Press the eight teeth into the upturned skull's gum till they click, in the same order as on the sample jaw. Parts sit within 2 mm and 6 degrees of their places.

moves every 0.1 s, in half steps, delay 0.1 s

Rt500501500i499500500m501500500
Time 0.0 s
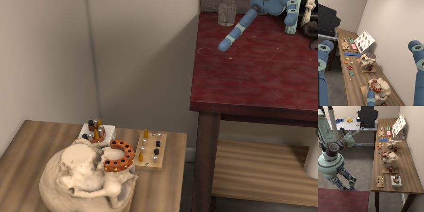C537 R539566407443507418419511558142t500418647i571541647m429541647e610524389

R499504502507500496500t500512500i490494500m510494500
R494510508517498494500
R487516514526496489500t500510499i491495499m509495499
R482526519532494486500t500507499i491495499m509495499
R476538527533494483500t500506500i490495500m510495500
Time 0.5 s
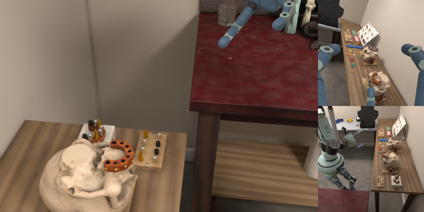C537 R536571409446525420418507557117t500433646i557533647m443533647e610524390

R471548534533492483500t500505500i490494500m510494500
R466556537531492484500t500506500i489494500m511494500
R461564543531492484500t500507500i490494500m510494500
R460568545531492484500t500508500i490494500m510494500
R458568546529492484500t500509500i490494500m510494500
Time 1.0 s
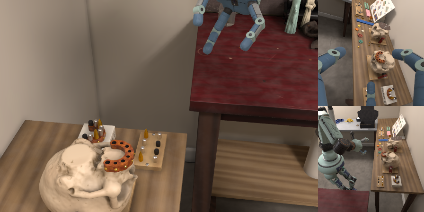C537 R527587420458555428414503552086t500443647i542524647m458524647e602529398

R458570546530492486500t500509500i490494500m510494500
R460570545532492488500t500509500i490494500m510494500
R461568543532492488500t500512500i490494500m510494500
R461570543530492488500t500512500i489494500m511494500
R459572543530490488500t500512500i489494500m511494500
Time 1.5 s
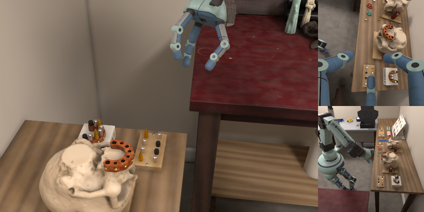C537 R516607433472578444410500544052t500460647i527515647m473515647e590538406

R459572543531490490500t500512500i489494500m511494500
R463572540531490490500t500512500i495497500m505497500
R465574540531490490500t500512500i496497500m504497500
R464576538531488492500t500504500i498498499m502498499
R464576538529488493500t500502498i493496497m508496497
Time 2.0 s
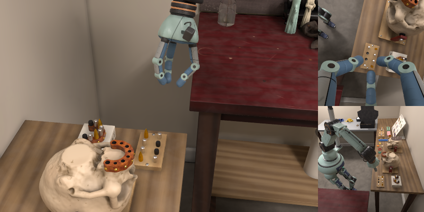C537 R507625444483591463406497535026t500477647i517510647m483510647e581546410

R466578535529488491500t500505500i499500500m501500500
R469580533527486491500t500505499i496498498m504498498
R472580530527486491500t500507498i493496497m507496497
R477576524527486491500t500499501i502501501m498501501
R482568519525484494500t500501500i499499500m501499500
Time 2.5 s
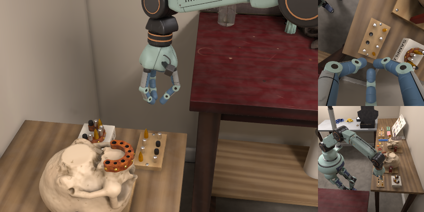C537 R498649454496599488402498521011t500483645i511506644m490506644e567561413

R486556512523484494500t500499502i505503503m494503503
R493540506515488494500t500500501
R497528503507494496500
R499514504504498499500m499501500
hold
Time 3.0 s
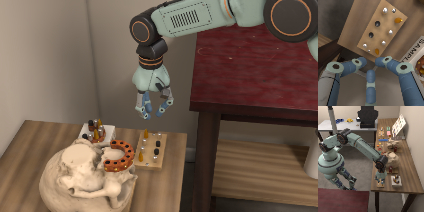C537 R496659456500600500401500511020t500482647i515509647m484509647e563566412

R500500500
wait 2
R502504493
R506506484
R511514470
R516522457
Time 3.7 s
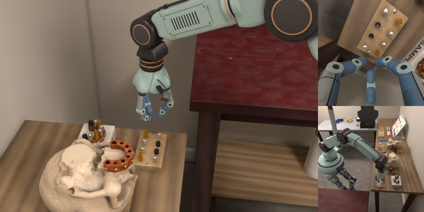C537 R497660454500600500401500512020t500482647i515509647m485509646e564563410

R517534454
R514546466500502500500
R509550479
R504546491
R501534498
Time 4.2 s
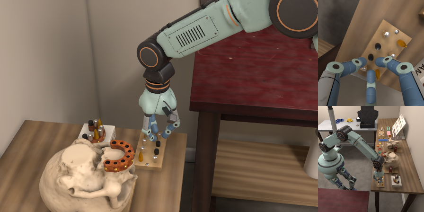C537 R500671445500600500401500512020t500482647i515509647m485509646e563563408

R500522500
R500512500
hold
hold
Rt500502500i498499500m501499500
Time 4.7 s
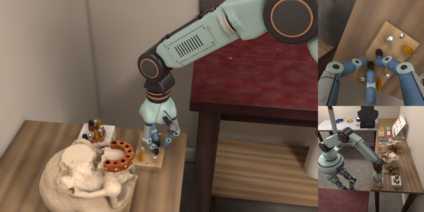C537 R500675445500600500401500512020t500482647i515509647m485509646e562564408

Rt500506500i495497500m504497500
hold
Rt500506500i495497500m504498500
Rt500502500i495497500m501500500
Rt500504498i495497497m504497498
Rt500507495i490494493m510494494
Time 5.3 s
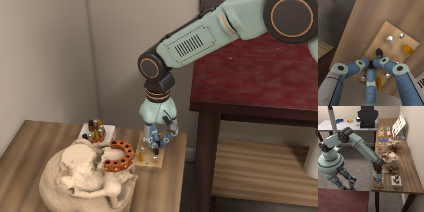C537 R500675445500600500401500512011t500487648i511506648m487507647e562564408

Rt500508495i490494493m511494493
Rm511494494
R500494500i491495495m510495495
R500482500t500507497
R500462500500498500500
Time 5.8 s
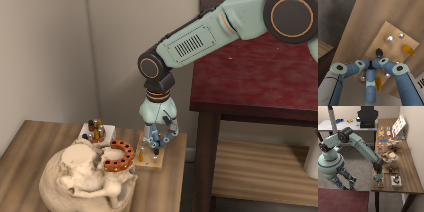C537 R500674445500600500401500512008t500488646i510505646m488507646e563563408

R500442500500496500500
R493422489500486500500
R487410472500474500500
R478408454500466498500
R471414441500462498500
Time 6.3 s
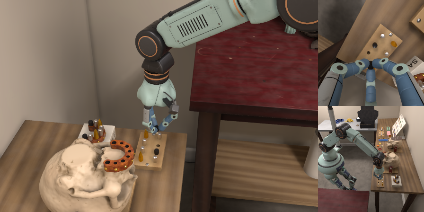C537 R499655441499600500400499498009t500488646i510505646m488507646e567554402

R467422434500462500500t500508496m510494494
R465426428500462500500t500507497i491496495m510494495
R464428424498462500500
R463428425498460500500
R463432427500460498500t500508496m511494494
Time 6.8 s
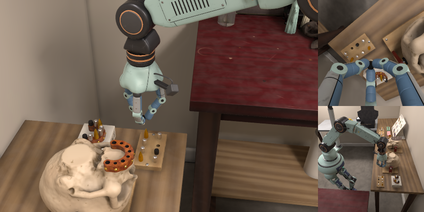C537 R490634422499600500407499463009t500488646i510506646m488506646e568548392

R463436427500460498500i490495494
R465446426498460500500t500509496i489494494m512493493
R468460432498462500500t500510495i488493493m513492492
R473478441500462500500m514492492
R475496451500464500500t500508496i489494494m512493493
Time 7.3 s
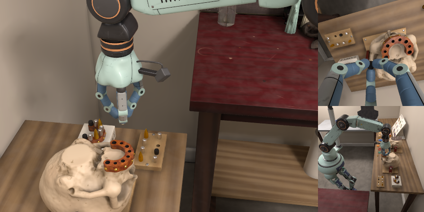C537 R481620403500600500427500431008t500488646i509506646m488506646e565549384

R483508465500474500500
R492514484500486500500
R497512495498494500500t500507497i491496495m510494495
hold
hold
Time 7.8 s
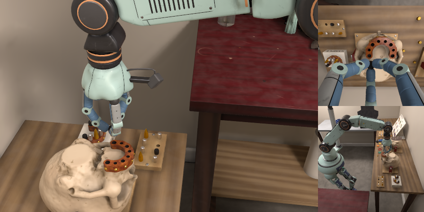C537 R478621396500600500440500420008t500488646i510506646m488506646e563550382

Rm510494494
R500506502
R501512504
R501516506
R501516504
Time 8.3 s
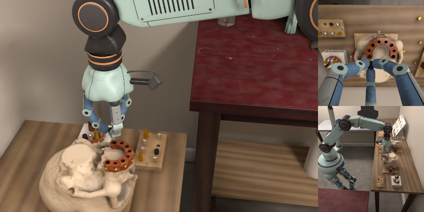C537 R478623397500600500440500420008t500488647i509506646m488506646e563551382

R500514502
R500510502
hold
hold
hold
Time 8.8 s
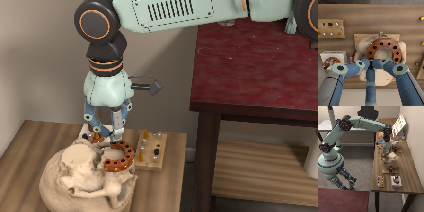C537 R478626398500600500440500420008t500488647i509506646m488506646e562551383

R502502500
R502504500
R502512501
R500518502
R500514500
hold
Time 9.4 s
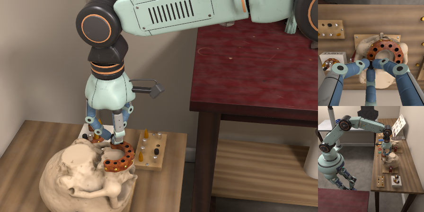C537 R478629398500600500440500420009t500488646i510506646m488506646e562551383

Rt499508496i491494495m511493494
Rt499508496
R500504500t499510495i488493493m515492492
R500512500t499517490i479488485m523487484
R500524500t499523485i473484478m529483477
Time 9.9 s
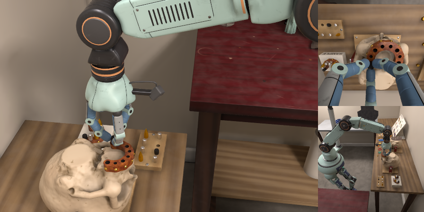C537 R478629398500600500440500420008t500489646i510506646m488507646e562551383

R500530500t499525484i470483475m531481474
R498534500t500524484i470483474m531482475
R498534500t500524484
Ri470483475
R498518500
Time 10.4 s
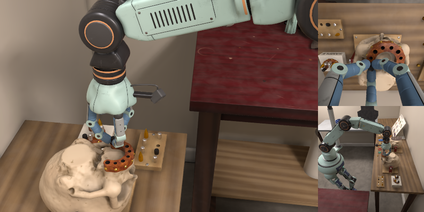C537 R479630397499600500440499420006t500490645i508505645m489507645e562551383

R498504500
R498498500
R498492500
R498490500
Rt500522486i472484477m528483478
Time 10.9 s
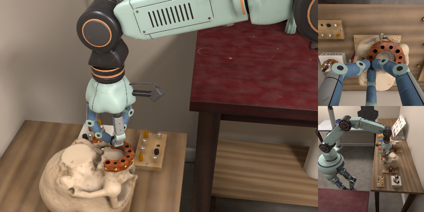C537 R479629398500600500440500420006t500490645i509505645m489507646e562551383

Rt500524484i469483473m531481474
hold
Rt500519489i476486482m524485483
R498496500t500507497i491495495m509495495
Rt500499500i501501500m499501500
R500488502t500497500i502502500m498502500
R501478504500498500500t500497499i502502499m497502500
R506474517500494500500m498501500
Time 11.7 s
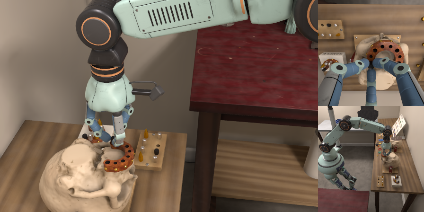C537 R478627398500600500440500420011t500487646i511506646m487508646e563551383

R514476532500488500500t500497500i504502500
R523492552500484500500t500497501m499500500
R529514567500482500500i503501501
R535536580500480500500
R536550586500480500500m499500501
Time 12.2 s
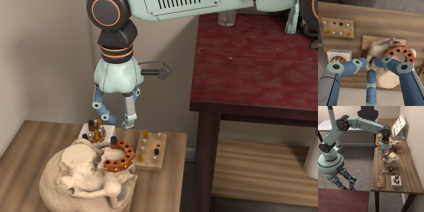C537 R483625408500600500450500414018t500483646i515508646m485509646e565549387

R536556586502482500500t500499500
R535558582502482500500
R537560581500482500500
R537560581500482500500
R535564580500480500500
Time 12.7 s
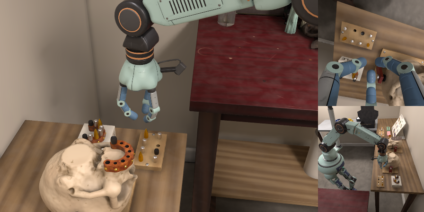C537 R493642434500600499468499405020t500482646i515509646m484509647e567552400

R532564577502480501500
R530572569502482501500
R524574556500484500500
R515574535500486500500
R508568516502490500500
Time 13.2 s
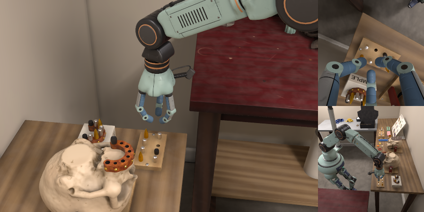C537 R501661452500600499484499401020t500482646i515509646m484509647e565561410

R503558505
R500548500
R500534500
R500520500
R500508500
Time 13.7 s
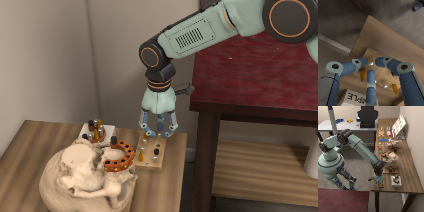C537 R501674453500600500487500401020t500482646i515509646m484509647e563567412

hold
hold
R500500500t500504500i496498500m505497499
hold
Rt500504500i496498500m505497500
Rt500504500i496498500m504498500
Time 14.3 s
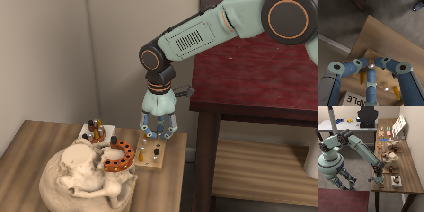C537 R501675453500600500487500401014t500485646i513507647m488507646e563567412

Rt500504500i496498500m504497500
Rt500500499i499499499m501499499
Rt500503498i494496496m506496496
Rt500508496i489494493m511494493
Rt500511495i486493492m514493492
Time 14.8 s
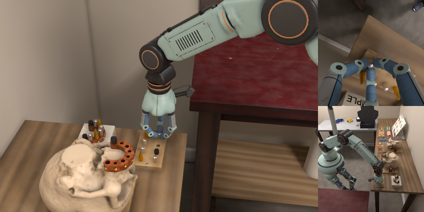C537 R501675453500600500487500401008t500487646i511505646m490505646e563567412

R500490500m513493492
R500476500
R500458500500498500500
R499442496500496500500i488492493
R494426485500492500500
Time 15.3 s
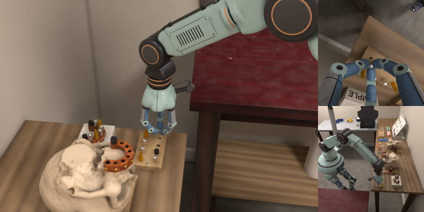C537 R501670453500600500488500401006t500488646i510506646m491505646e564564411

R488416468500488500500
R481414449500484500500
R478422436500482500500
R473428426498480499500
R470432423498480499500
